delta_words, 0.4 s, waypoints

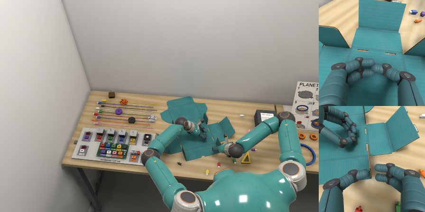R 310 1365 850, -12 79 60, 98 0 19, 12, tips 0 -16 130, 12 14 131, -12 14 131. L 233 1394 967, 65 73 21, 32 -1 -95, 0, tips 0 7 129, 12 -3 130, -12 -1 128. Base. Camera 1406, -3 76 65, 100 3 0

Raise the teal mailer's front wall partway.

R left 5 down 1 away 9 ccw 2 open 1t500500500i500500500m500500500 L up 2 tipaway 0t500500500i500500500m500499502 B500500500
